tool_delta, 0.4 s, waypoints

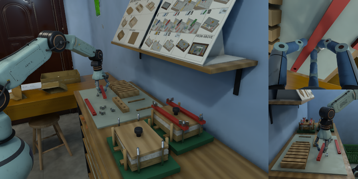R -248 463 1252, 6 100 2, -96 6 -27, 23, tips 0 -24 146, 15 10 145, -14 10 145. Base. Camera 513, -1 35 94, 100 4 0

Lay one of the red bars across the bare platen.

R564487473500499567483t500507497i495496497m505495496 B500500500
